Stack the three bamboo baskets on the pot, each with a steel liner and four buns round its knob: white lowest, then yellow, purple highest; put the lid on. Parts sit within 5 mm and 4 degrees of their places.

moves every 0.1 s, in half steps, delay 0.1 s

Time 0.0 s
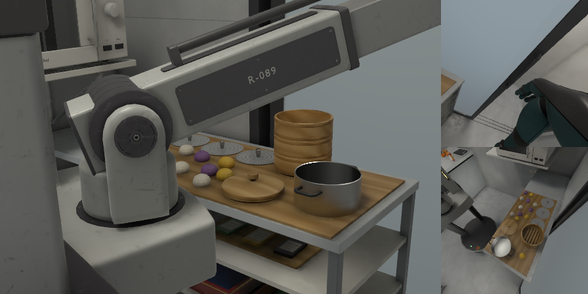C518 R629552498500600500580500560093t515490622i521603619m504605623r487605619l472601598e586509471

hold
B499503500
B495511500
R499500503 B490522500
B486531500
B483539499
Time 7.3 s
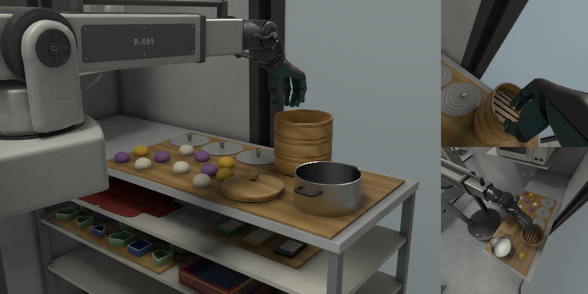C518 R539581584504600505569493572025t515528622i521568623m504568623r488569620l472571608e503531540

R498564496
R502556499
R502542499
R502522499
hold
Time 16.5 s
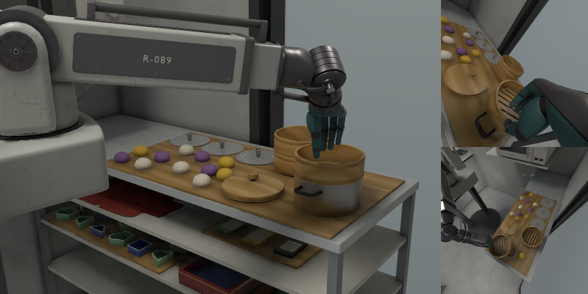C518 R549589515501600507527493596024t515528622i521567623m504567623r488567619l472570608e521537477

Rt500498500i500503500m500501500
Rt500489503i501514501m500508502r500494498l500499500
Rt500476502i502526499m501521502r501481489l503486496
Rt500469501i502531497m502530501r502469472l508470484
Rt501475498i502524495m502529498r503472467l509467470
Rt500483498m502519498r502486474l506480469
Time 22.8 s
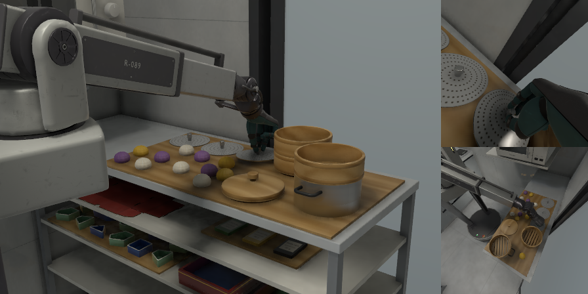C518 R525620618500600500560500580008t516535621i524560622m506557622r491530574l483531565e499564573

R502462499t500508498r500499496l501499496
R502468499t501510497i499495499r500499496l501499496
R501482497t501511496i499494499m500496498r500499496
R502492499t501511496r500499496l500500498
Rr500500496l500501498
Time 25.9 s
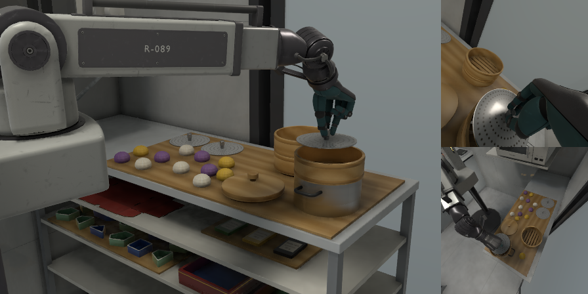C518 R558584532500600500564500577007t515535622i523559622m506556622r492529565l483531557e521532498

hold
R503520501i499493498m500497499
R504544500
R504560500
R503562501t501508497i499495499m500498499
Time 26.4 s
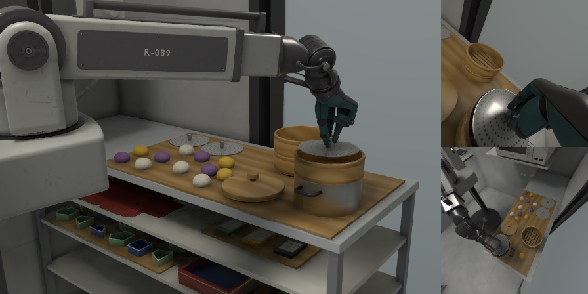C518 R559589531500600500564500577007t515535622i524559622m506557623r492529565l483531557e522536497

R501554502t500503499i500498499m500499499r500500499
R500540500t500499500i499500500m500500499r500499500
R500522500i500501500m500501500r499500500
Rt500499500r500500499
Ri500501500m500502500r500500499
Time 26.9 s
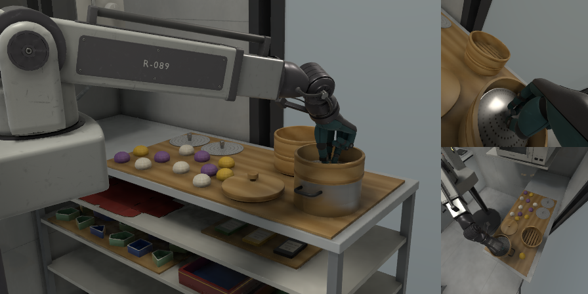C518 R559602531500600500564500577010t515533622i524560622m506557622r492528565l483531557e522546498

Rt500497500i500503500m500503500
Rt500493500i500506500m500509500r500500503l500500503
Rt500494500r500500505l500500505
Rt500497500r500502508l500501510
Rr500502507l500501506
R502498499t500501500r500501504l500500503
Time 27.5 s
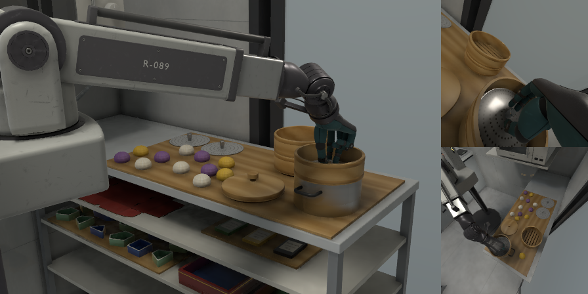C518 R559602531500600500564500577024t515527622i524566622m506567623r492529570l483531562e522546498

R502480499r499501503l500500502
R501458502t500498500i500503500m500502500r499501503l500501505
R497434503t500494500i500507500m500506500l500501505
R490424511502496499500t500491500i500510500m500509500r500501502l500501502
R467442533503492501500t500489500i500511500m500511500l500501502
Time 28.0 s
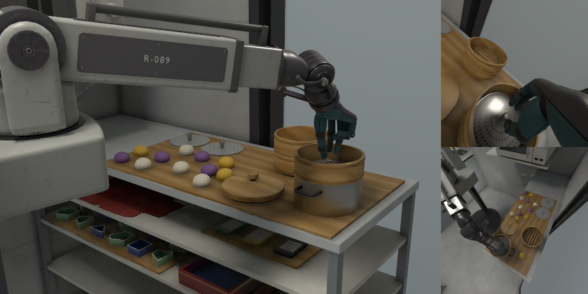C518 R559593532500600500564500577028t515526622i524569623m506569623r491531577l482532569e521539498

R445472556501490502500t500489500i500511500m500511500
R431498569503490501500t500491500m500508500
R425516572503488503500l500500501
R425522572503486503500
R427520571503486503500
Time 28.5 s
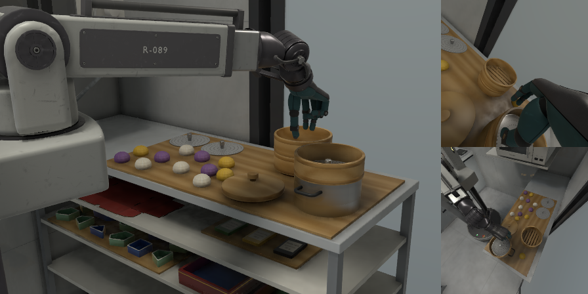C518 R543587546499600501557499582056t514512622i524583623m506583623r491532579l482533570e510534507

R424520568505486502500
R422522565505486502500
R418522562503486503500
R417520558503484503500
R415520555503484503500
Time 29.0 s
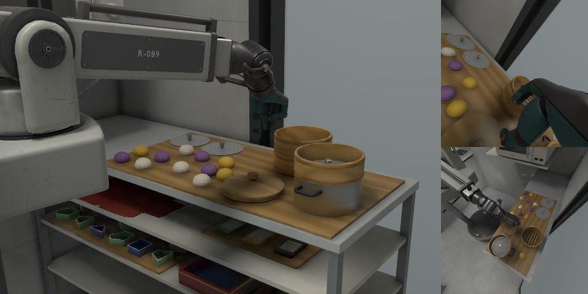C518 R522592565498600504545497589058t515511622i524583623m506584623r491532579l482532570e496539520

R413520551505486502500
R410520548505486502500
R408520545503486503500
R409520542503488503500
R409520542503488503500
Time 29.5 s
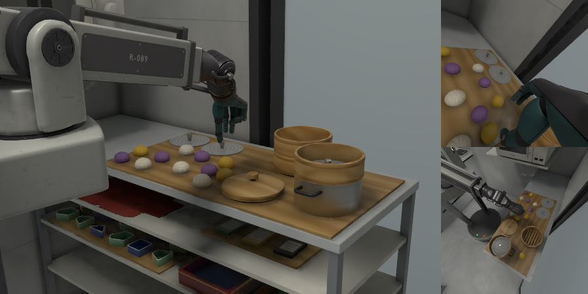C518 R497598579496600507532495594058t515511622i524583623m506584623r491532579l482532570e479544529

R407520541503488503500
R410522539503490503500
R427534532
R446546522501496502500
R473546513501498502500
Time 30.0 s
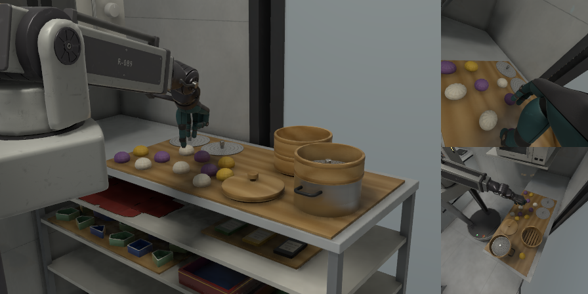C518 R472604590495600508524493597058t515511622i524583623m506584623r491532579l482532570e462550536

R494536505
R502520499
hold
hold
hold
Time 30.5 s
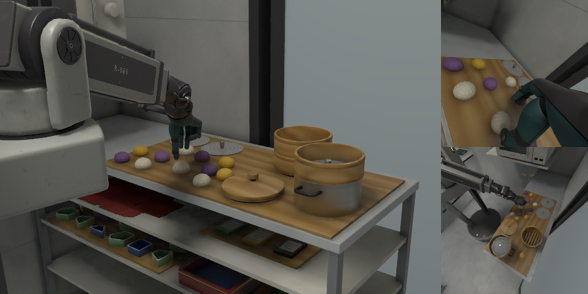C518 R468612591494599509523493597058t515511622i524583623m506584623r491532579l482532570e459556538

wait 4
R504514498
R504532500
R503544501
R503546501t500502500i500496500m500498500
R502538499t500505500i500493500m500495500
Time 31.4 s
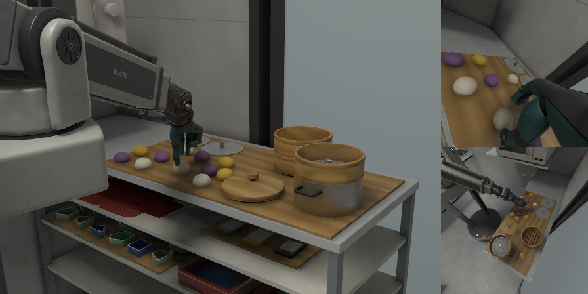C518 R468618591494599509523493597058t515511622i524583623m506584623r491532579l482532570e460561538

R504528498
R502514499i500495500m500495500
R503502501t500502500m500496500
hold
R502500499t500502500
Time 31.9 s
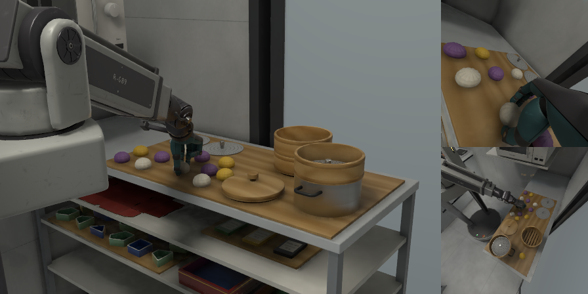C518 R468625592494599509523493597046t515516622i524576623m506577623r491532579l482532570e460566539

Rt500503500
Rt500502500m500499500r500500499
Rm500498500r500499497l501500498
Rt500502499i500498500r500499496
R502490499m500498500r500499496l501499497
R502478499r500499496
R503468501t500502500
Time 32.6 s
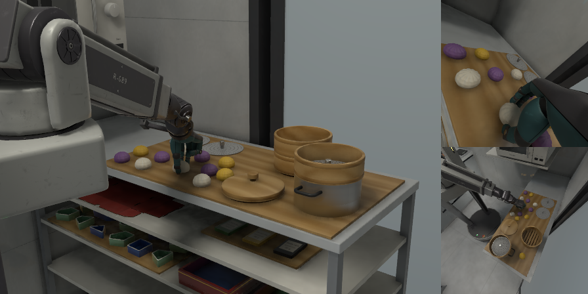C518 R468623591494599509523493597041t515518622i524575623m506574623r491531576l483532567e460566539

R503462501i500498500m500499500
R502466499
R502474499t500502500m500498500r500500498
R502486499
Rr500500499
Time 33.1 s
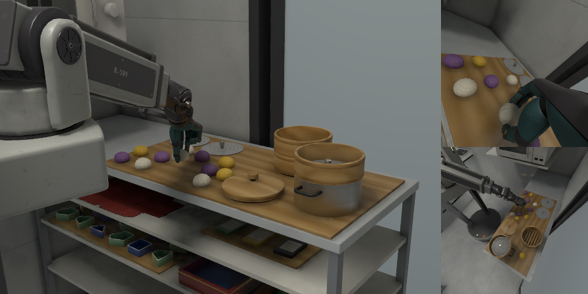C518 R468615591494599509523493597040t515518622i524574623m506573623r492530574l483531566e459559538

hold
Rr499500500l500501502
Rt500501500r500500501
hold
Rl500500502
hold
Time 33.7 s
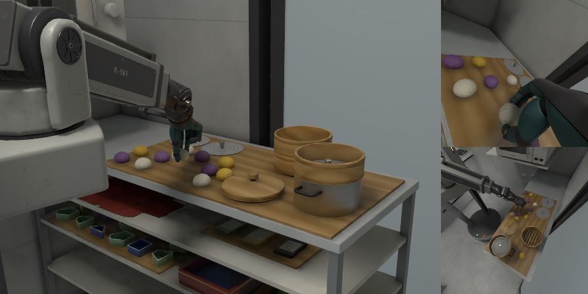C518 R468615592494599509523493597040t515518622i524574623m506573623r492530576l482532567e459558538

R504496498
R511480495500498500500r500501500
R522464490
R547460478500496500500
R573466467500494500500
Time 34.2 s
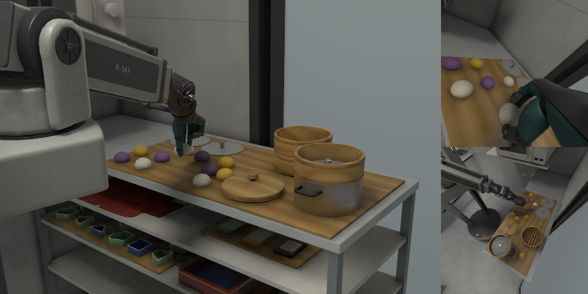C518 R472610590494599509522493597040t515518622i524574623m506573623r492531576l482531568e461555537

R589470459500492500500
R596470456500492500500
R597468453500492500500l501501501
R596470451500492500500
R595470448500490500500
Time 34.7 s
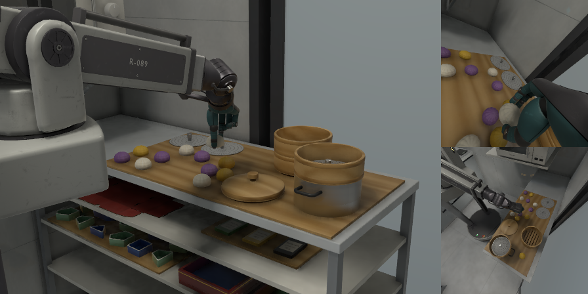C518 R496601578493599509515492599040t515518622i524574623m506573623r492531576l482532569e481548528

R591470445498490501500
R589470439498490501500r500499500
R587470436499490498500
R584470433499490498500
R580470430498490501500
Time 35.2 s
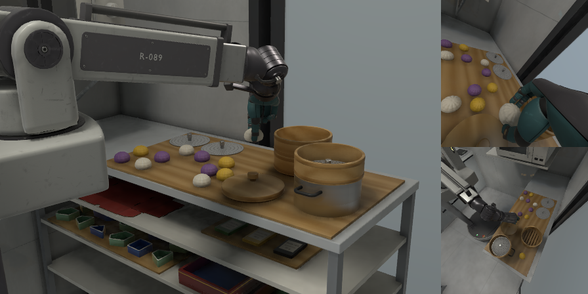C518 R520592562493599508505492600040t515518622i524574623m506573623r492531577l482532569e505541517

R577470427498492501500
R573470424500492500500
R572470423500492500500
R570474423498494501500
R563492431497496499500
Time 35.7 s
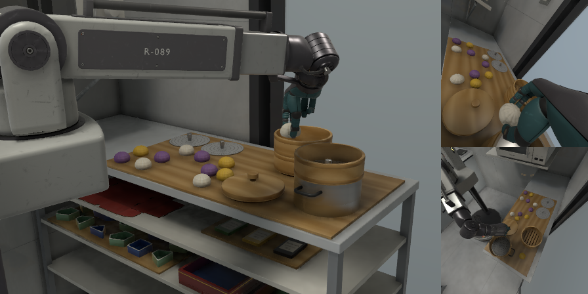C518 R540584541492599508497492600040t515518622i524574623m506573623r492531577l482532569e525535501

R552512445
R530528469498498501500
R513534490
R504522498
hold
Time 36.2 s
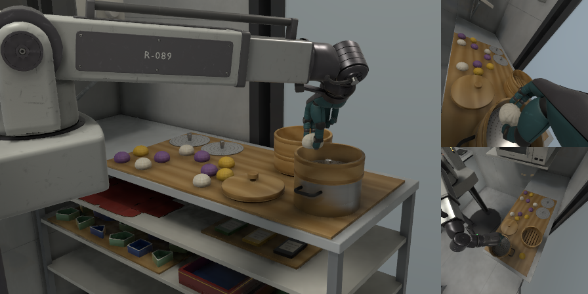C518 R549589531491599507495493600040t515518622i524574623m506573623r492531577l482532569e536537492

hold
hold
hold
hold
R501500502
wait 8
R497518499
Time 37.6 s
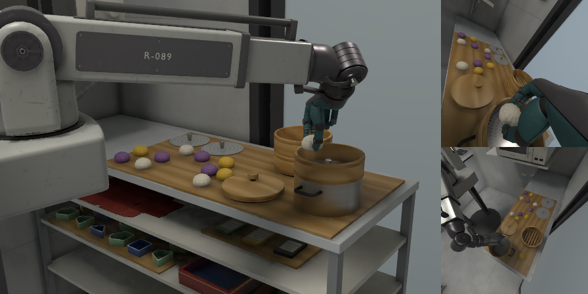C518 R549589531491599506495493600040t515518622i524574623m506573623r492531577l482532569e535538492

R496538500
R498548501
R502552499
R502544499t501500500i500501500m500502500l500500501
R502532499t500498500i500504500m500505500r499500501
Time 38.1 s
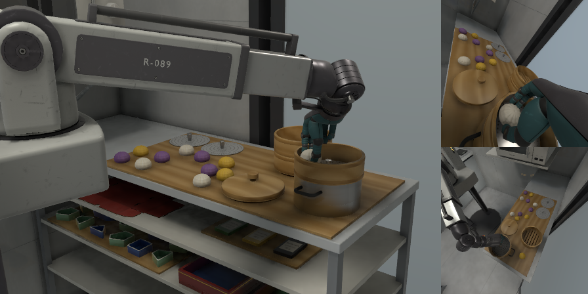C518 R548599531491599506495493600040t515518622i524574623m506573623r492531577l482532569e535546492

R503518501t500497500i500506500m500507500l500500502
R500506500i500505500
R500500500
hold
R502496499
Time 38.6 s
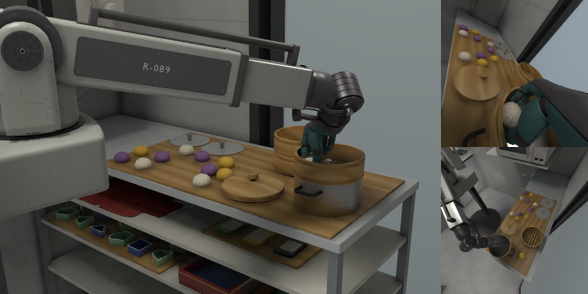C518 R548603531491599506495493600049t515515622i524580623m506580623r491531578l482532570e535550492

R502478499
R504458498t500499500i500501500m500501500
R503434501499502498500t500496500i500504500m500504500
R495420509
R471440538499504498500
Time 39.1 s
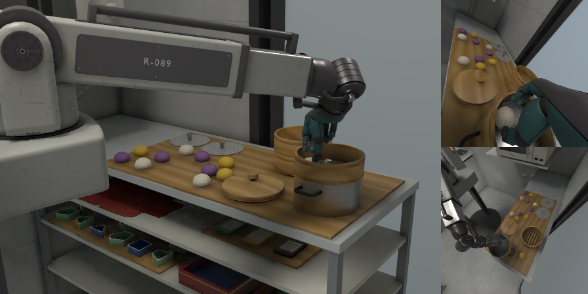C518 R549594531492600506495494600052t515514622i524581623m506581623r491531578l482532571e535542492

R450470567500506496500
R437498582499506494500
R435514583499506494500
R433522584499508494500
R433522584498508492500
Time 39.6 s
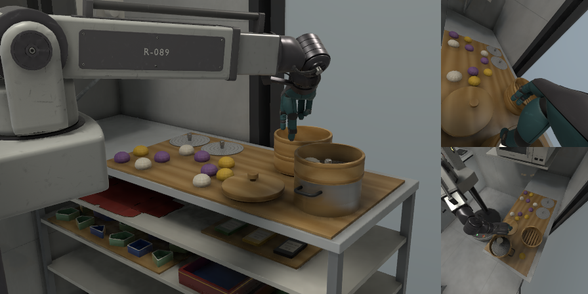C518 R536587547497600505500495600057t515511622i524584623m506584623r491531578l482532571e519535505

R433522584498508492500
R433522584499508494500
R433522584499508494500
R433522584498510492500
R433522584498510492500
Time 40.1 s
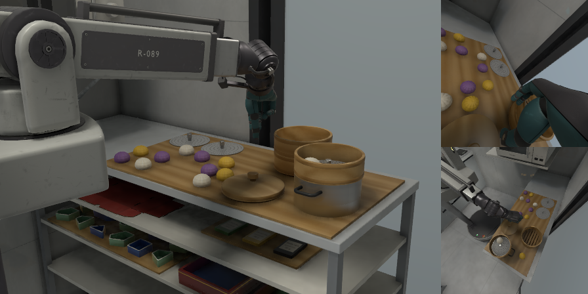C518 R517593570504600502508497600057t515511622i524584623m506584623r491531578l482532571e499539524

R435522583498508492500
R435522583498508492500
R435522583498508492500
R433522584498508492500
R435520583499508494500
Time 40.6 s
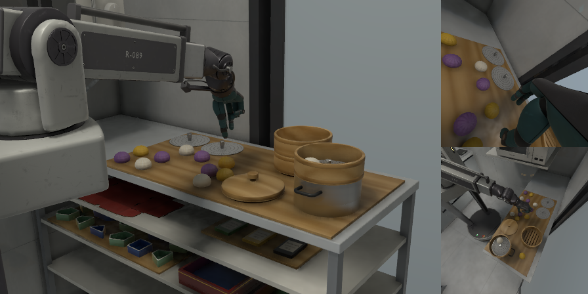C518 R499599593513599499516499599057t515511622i524584623m506584623r491531578l482532571e479544545

R435520583497508495500
R435522583497508495500
R434522581499506494500
R436520580500506496500
R441520573501506497500
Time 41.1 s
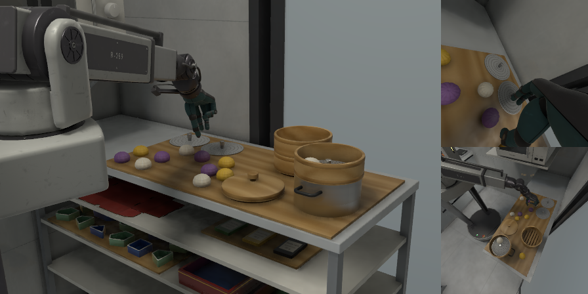C518 R480605616519598495523500597057t515511622i524584623m506584623r491531578l482532571e460549568

R450520563501504497500
R470524540
R487528519500500500500
R498518505
hold
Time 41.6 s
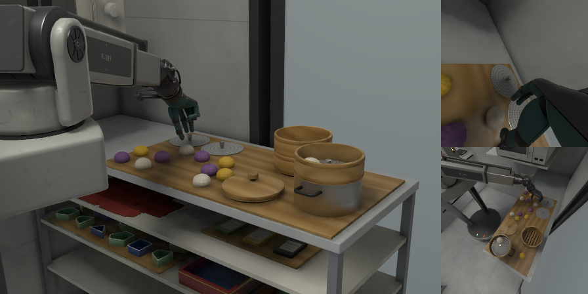C518 R469612631521598494526500596057t515511622i524584623m506584623r491531578l482532571e450556582

hold
hold
R502500499
hold
R504500498
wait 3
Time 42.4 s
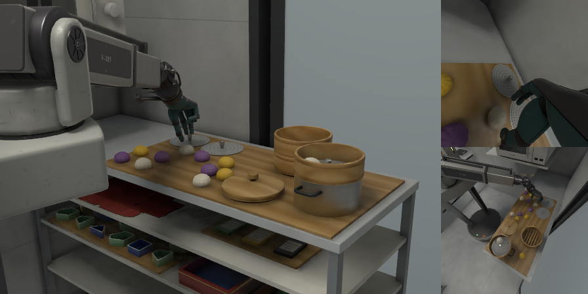C518 R469612631521598494526500597057t515511622i524584623m506584623r491531578l482532571e450556582

R502514499
R504532498
R504542498
R504546498t500502500i500496500m500498500
R504540498t500505500i500493500m500495500
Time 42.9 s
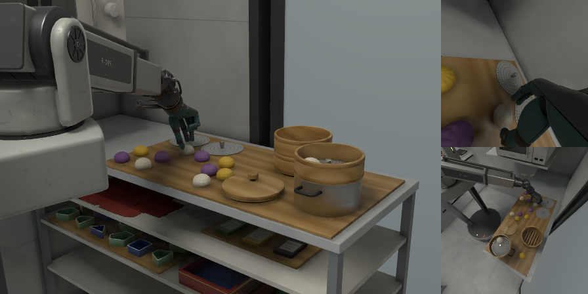C518 R469620630521598494526500597057t515511622i524584623m506584623r491531578l482532571e450561582

R504528498m500495500
Ri500495500m500495500
Rm500496500
Rt500501500
R503500501t500502500
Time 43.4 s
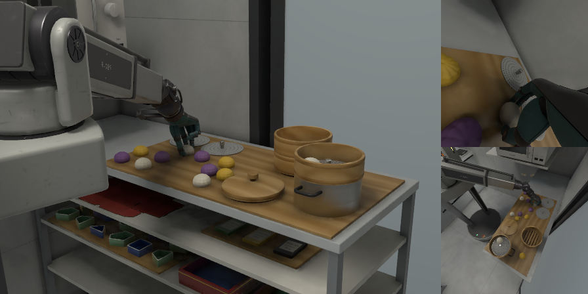C518 R470625630521598494526500597045t515516622i524576623m506577623r491531578l482532571e450567582

Rt500503500
R502498499i499499500m500498499r500500498l501500499
Ri499498500m500497499r500500497l501500498
Rr500499496l501500497
R502492499t500502499i500498500m500498500
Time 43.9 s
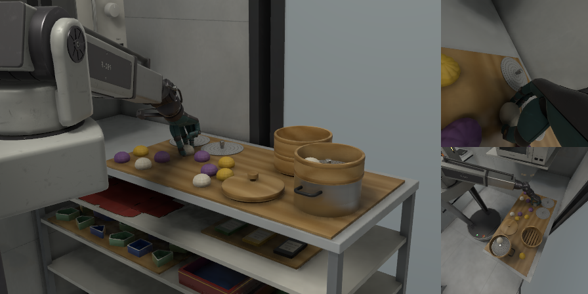C518 R470625630521598494526500597042t515518622i523575623m506575622r491531577l482532569e450567582

R502480499m500498500r500499497l501500498
R502468499t500503499i500498500r500500497
R502462499
R503464501
R502474499
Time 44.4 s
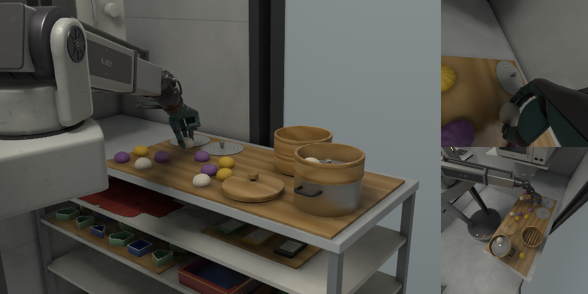C518 R470617630521598494526500596040t515519621i523574623m506573622r491530574l482532566e450561582

R502486499t500501500
Rr501500500l501500501
Rr500500501
Rt500501500l501500502
R504496498
R506480495500502500500r500500501
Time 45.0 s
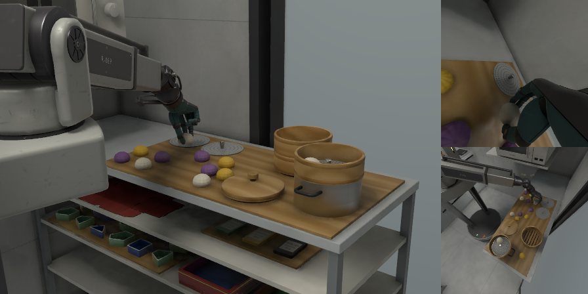C518 R470615630521598494526500597040t515518622i523574623m506573622r492530575l482531567e450558582

R513464485500506500500t500501500l500501502
R533462463500510500500
R552468441500514500500
R561472428500518500500
R565474422500520500500
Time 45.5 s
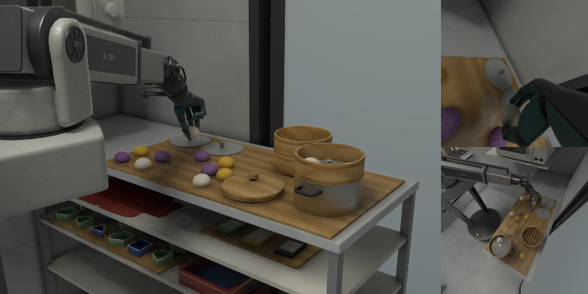C518 R476607623521598493533500594041t515518622i523574623m506573622r492530576l482532569e454552575

R567474421498520501500
R567474421498522501500t500501500
R567474421500524500500
R570474422499524498500
R570474422497526499500
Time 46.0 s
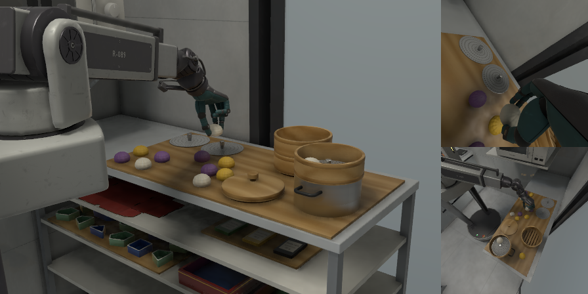C518 R494600601518598490551500586041t515517622i523574623m506573622r492530576l482532569e464545558

R570474422497526499500
R569474420499528498500
R567474421500528500500
R568474423500528500500
R570474422497528499500
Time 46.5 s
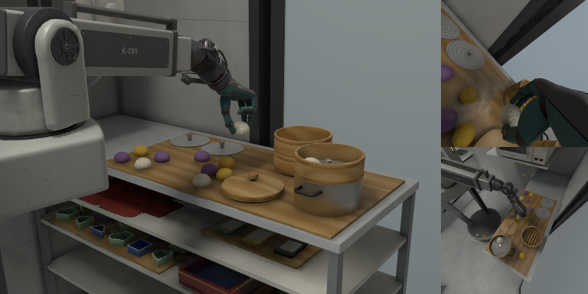C518 R512593579515598485571500570041t515517622i523574623m506573622r492530576l482532569e475539543

R569474420497526499500
R570474422499526498500
R570474422499528498500
R570474422498526501500
R569474420498526501500
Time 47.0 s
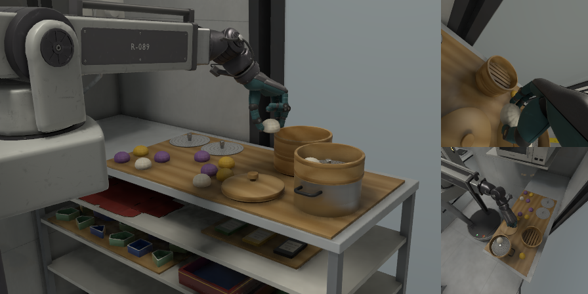C518 R530586557511598482587500550041t515517622i523574623m506573622r492530576l482532569e486533530

R569474420499526498500
R570474422499524498500
R570476422497522499500
R571484421497520499500
R566496423499520498500
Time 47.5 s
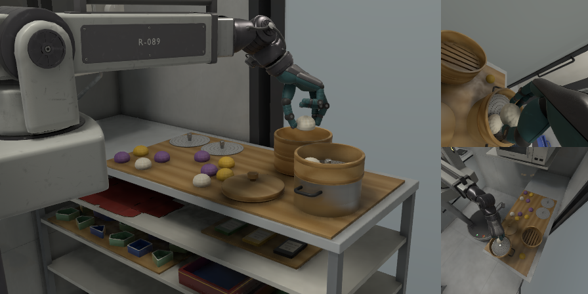C518 R548579535506598479596500529041t515517622i523574623m506573622r492530576l482532569e500527518

R550526442500518500500
R534552464500514500500
R519554485497508499500
R508540494497506499500
R502522499
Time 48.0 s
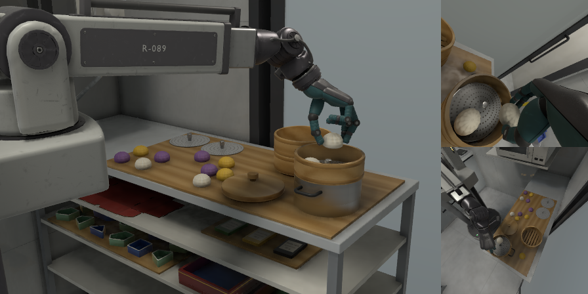C518 R559586521503598479599500515041t515517622i523574623m506573622r492530576l482532569e510534511

hold
hold
hold
hold
R504518500
R507536501
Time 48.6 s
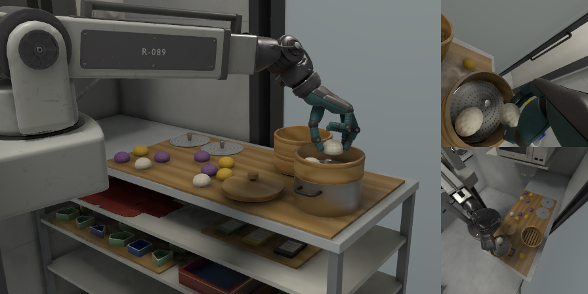C518 R559589521503598478599500514041t515517622i523574623m506573622r492530576l482532569e510536511

R505548502
R503552501i501500500r500501500
R502544499t501500500i500501500m500501500r500501501l500500501
R502532499t500499500i500504500m500505500l500500502
R500518500t500498500i500506500m500507500r500500501
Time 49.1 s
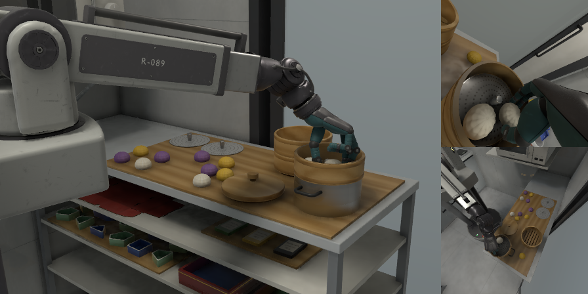C518 R560602521503598478599500514042t515517622i524575623m506574622r492531577l482532569e511546512

Ri500505500
hold
hold
R502478504
R500454509t500499500i500501500m500501500
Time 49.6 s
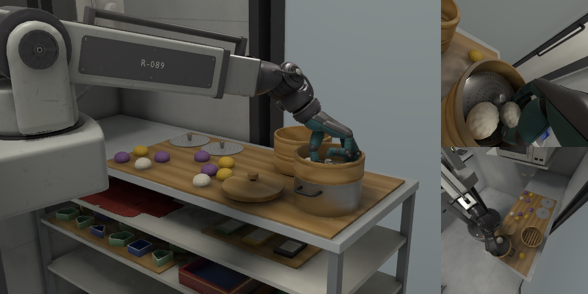C518 R560602521503598478599500514050t515515622i524580623m506580622r492531578l482532570e511547512

R499432512500496500500t500496500i500504500m500504500
R494416516500492500500
R478416530500488500500
R460428547500482500500
R446462565500478500500
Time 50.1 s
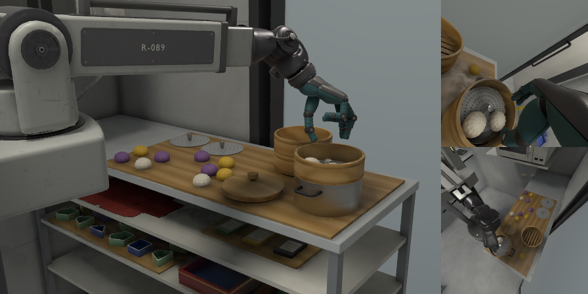C518 R556582527505598479598500521057t515512622i524584623m506584622r492531578l482532570e508532514

R436496576501476502500
R431516580501476502500
R429522581500474500500
R429526579500472500500
R430526577501472502500
